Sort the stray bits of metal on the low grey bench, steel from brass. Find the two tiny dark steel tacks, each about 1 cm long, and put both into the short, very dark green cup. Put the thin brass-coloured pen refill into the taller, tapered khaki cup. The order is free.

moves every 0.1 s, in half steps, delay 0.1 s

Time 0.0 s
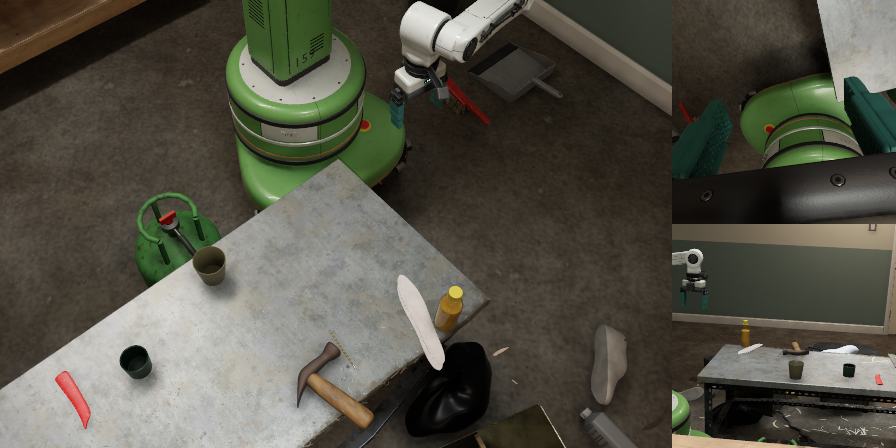C558 R549772494505600499417504444094e606717552

hold
R498500501
R494502500
R487504499501500502500e487510504
R479508500502500506500e477516509
R469512501502498508500e471524508
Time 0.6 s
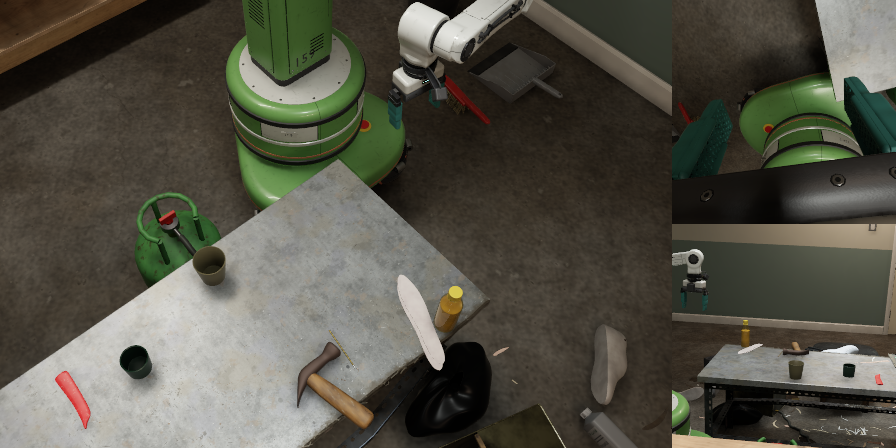C558 R548773494505600499417503444094e604719553

R458514499502498508500e462530507
R451514495502500508500e452534506
R441516492501500510500e443538504
R432514486501500512500e435542500
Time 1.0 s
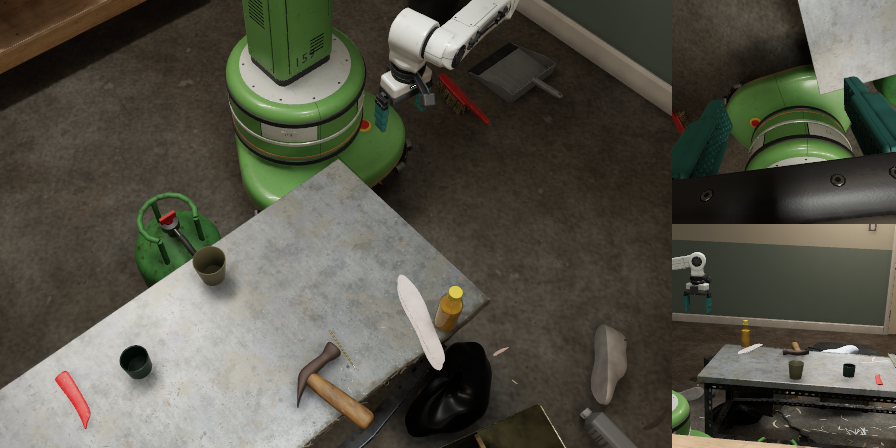C558 R539776493499600501417500444094e596725554

R426512480499500513500e430544495
R421508471498502513500e424544489
R418504459496504514500e417544480
R415496450493504512500e413542471
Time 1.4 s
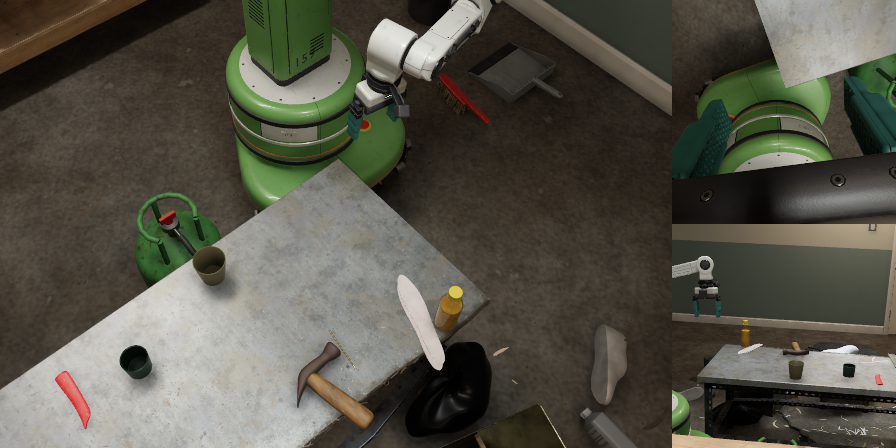C558 R523779489490599500417492444094e581734553

R414490439493504510500e412540461
R417484428491506511500e415536450
R422476416486506510500e418530440
R428468408483506507500e422524433
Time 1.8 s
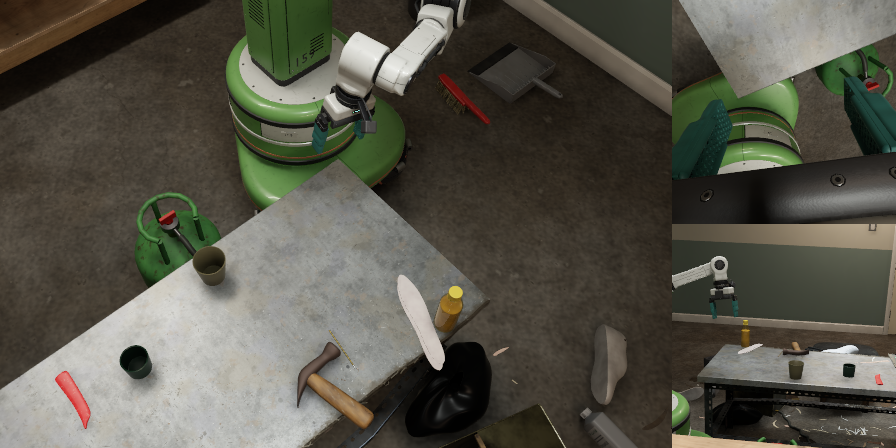C558 R505777476481598496416482448094e562743544

R438462399482508503500e428518423
R450456392479508500500e438512414
R464450388479508498500e449504409
R476446386477508494500
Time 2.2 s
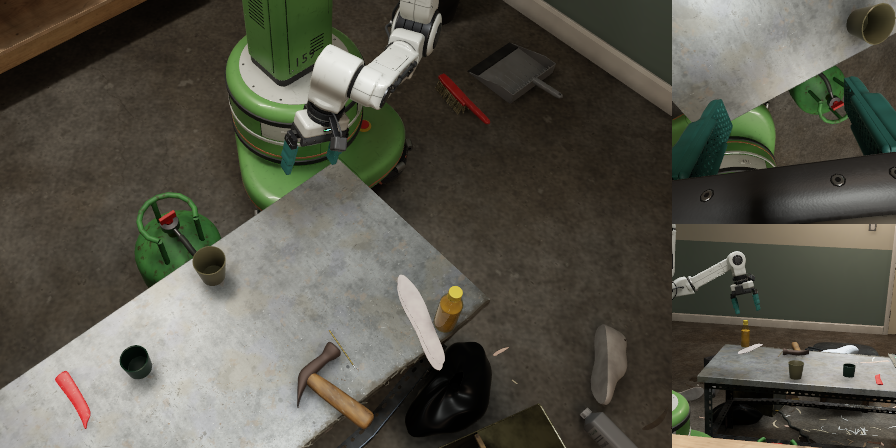C558 R491769454478596484414473456094e546747527

R490442384476506490500
R501440387478506488500e479488404
R512438390479504483500e491482405
R526440395478502481500e501478410
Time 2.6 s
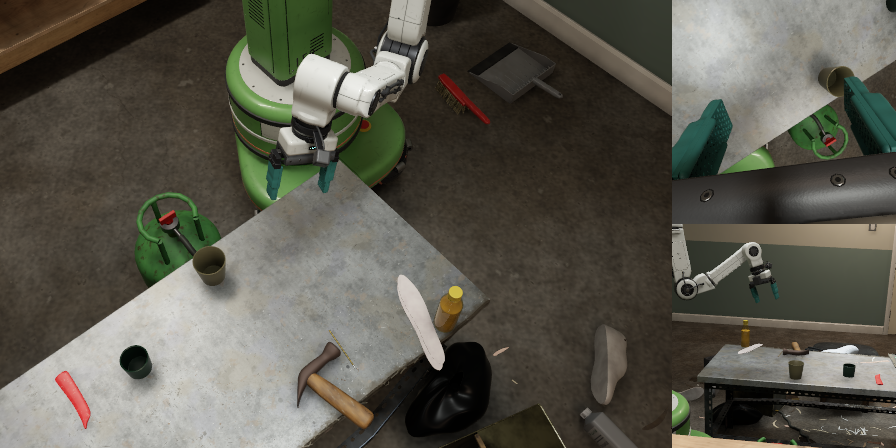C558 R488757429483594470410473465094e539746506

R531440404480504481500e507476417
R539444412482502480500e515474423
R544446421484500480500e520472432
R545450431484500480500e522472440
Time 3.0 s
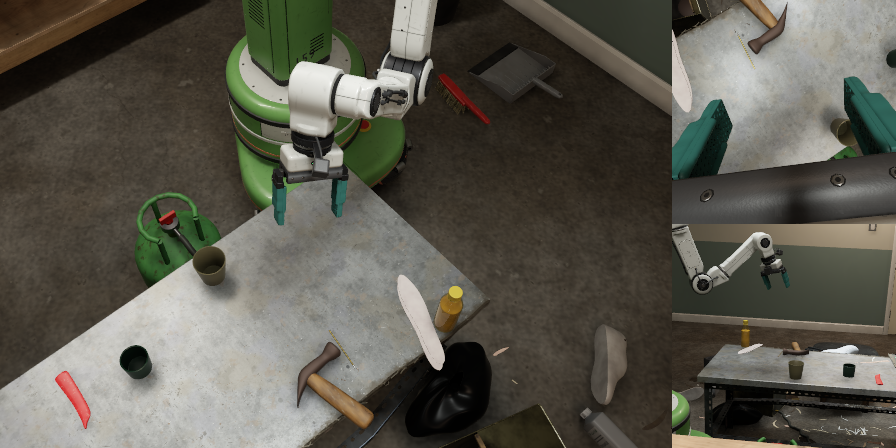C558 R495744408496590456406482470094e540740487

R543454440486500481500e522474448
R543460448489498482500e520476455
R537466456491498484500e521478463
R532472466494498487500e518480470
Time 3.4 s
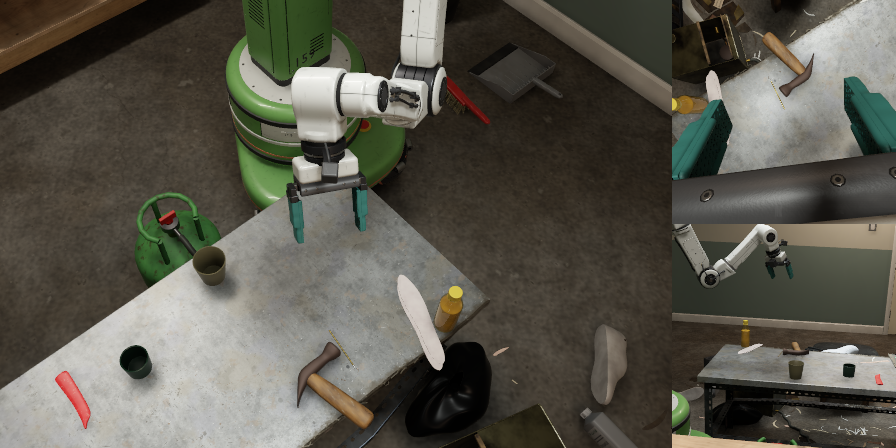C558 R505734394509585448405493471094e545734475

R526478476495498489500e515484479
R518486484
R509492493499500496500
R503496497
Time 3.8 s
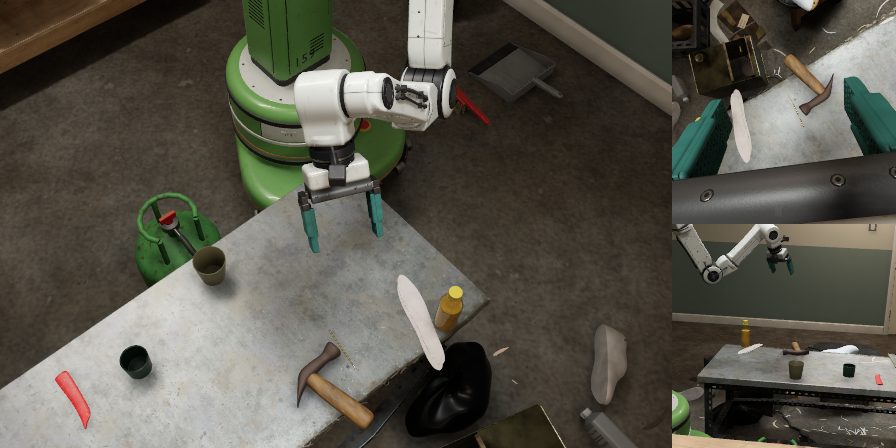C558 R511730388517582445405499470094e548731470

hold
hold
hold
Re514494492
R498498501e534484480
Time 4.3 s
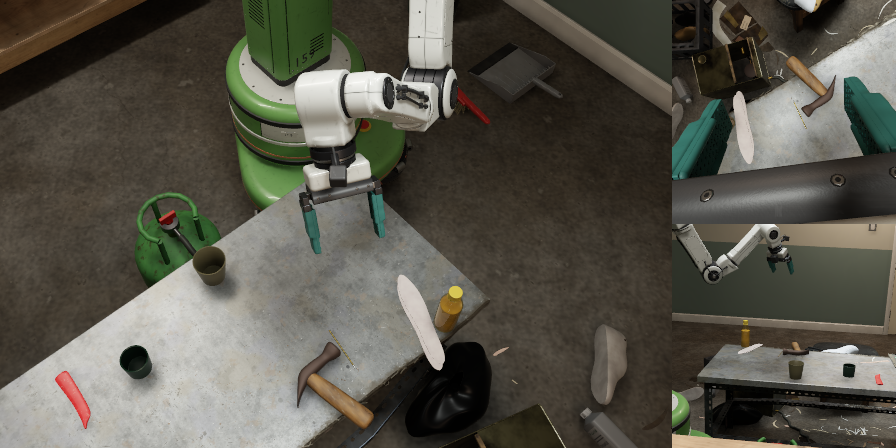C558 R511729388517581445405500470094e549731470

Re546476472
Re550470471
Re551464469
Re551460467
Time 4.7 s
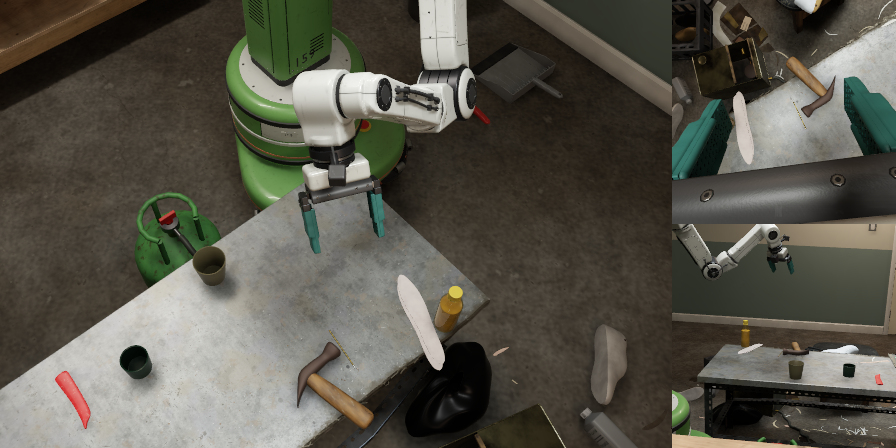C558 R511729388518581444405500470094e557726465

Re551456467
Re548450465
Re546446466
Re542442465
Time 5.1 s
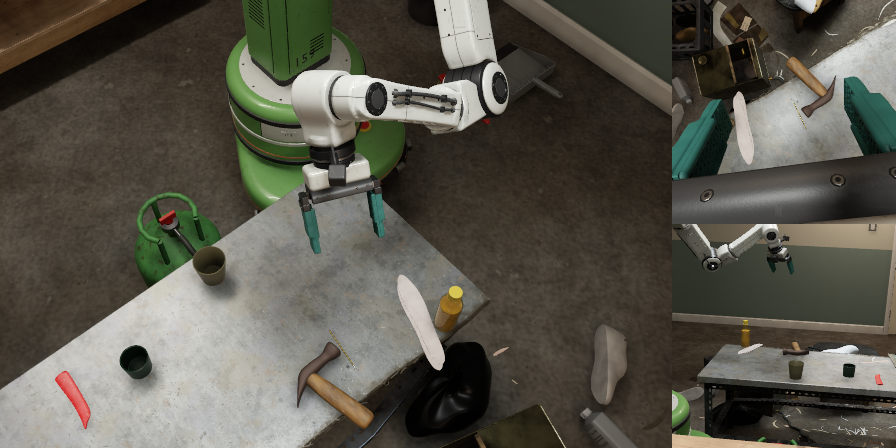C558 R511729388518581444405500470094e568716457

Re540438466
R500500500e536432467
Re532428468
Re529426469
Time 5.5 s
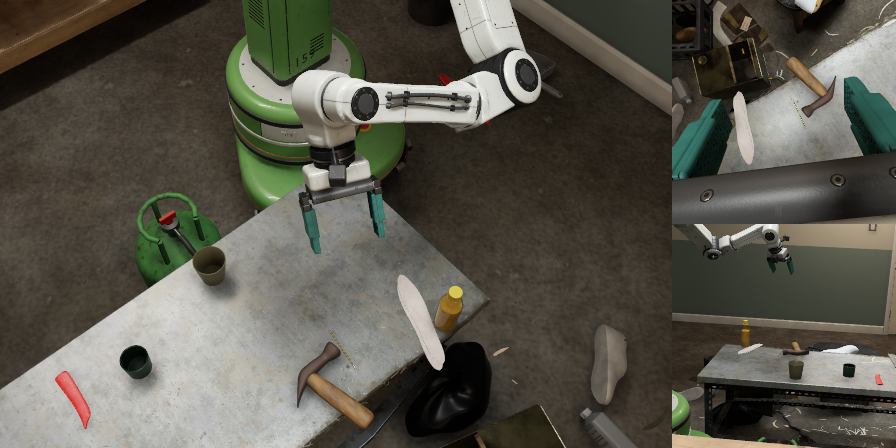C558 R511729388518581444405500470094e576702450

Re520424469
Re516420470
Re511416472
Re503414474
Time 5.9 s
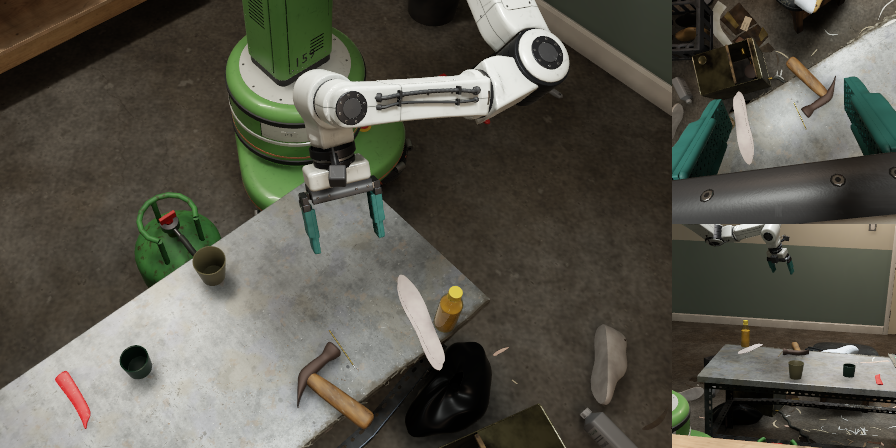C558 R511729388518581444405500470094e581686443

Re502416479
hold
Re501480496
R501500502
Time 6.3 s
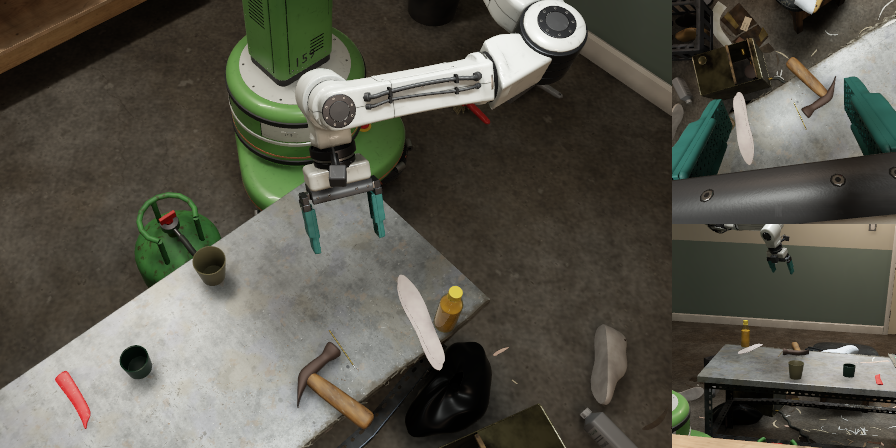C558 R511729388518581444405500470094e581670439

hold
hold
hold
R500504500
R500510500e500512500
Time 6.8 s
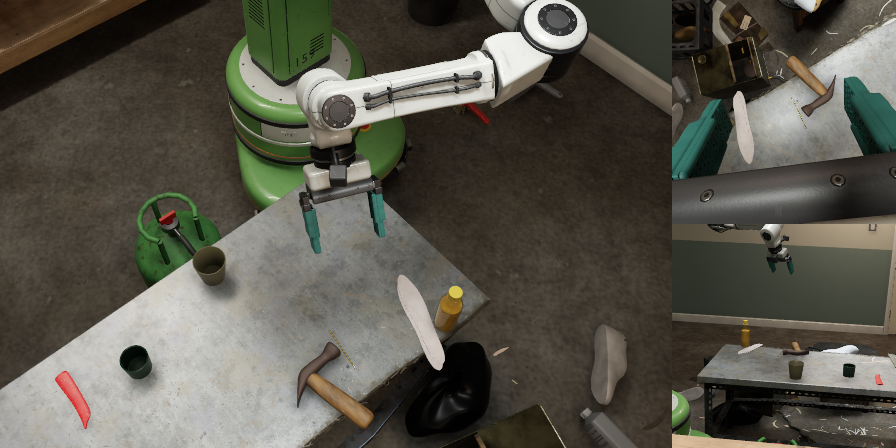C558 R511729388517581445405500470094e581669439

R500518500e500520500
R500524500e500526500
R500530500e500532500
R500538500e500540500
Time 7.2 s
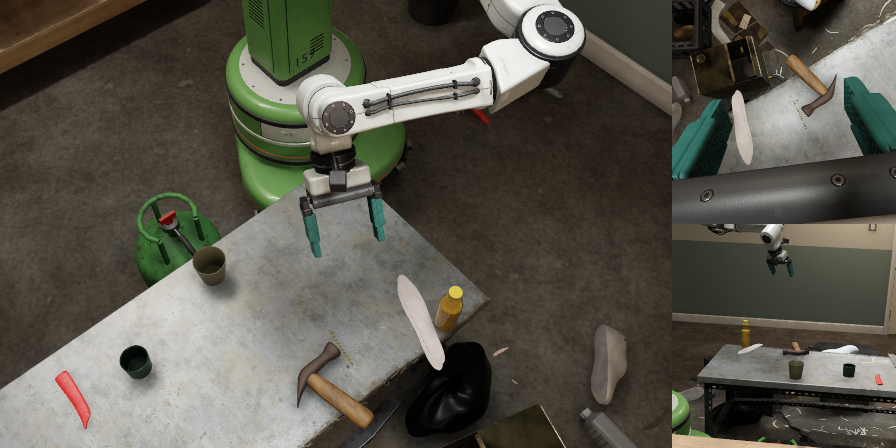C558 R511733388517581445405500470094e581673439

R500542500e500544500
R498548501e500546500
R500554500e498550501
R500552500e500548500
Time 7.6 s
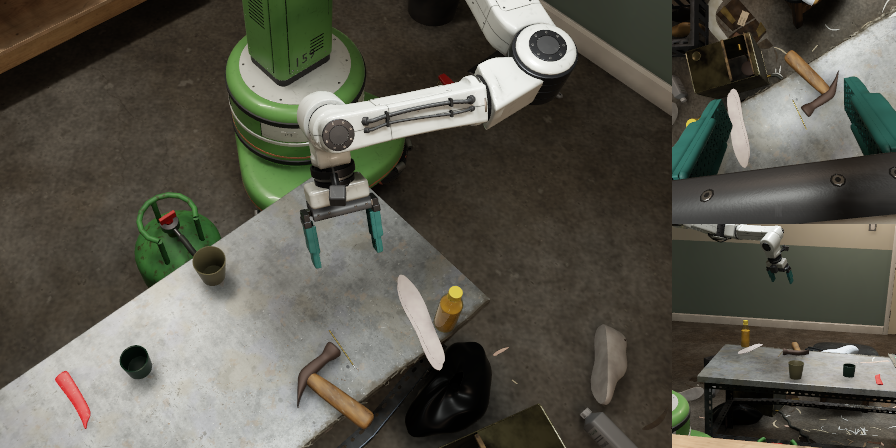C558 R511743388517581445405500470094e581683439

R500546500e500546500
R500542500e500544500
R500540500e500544500
R500544500e500544500
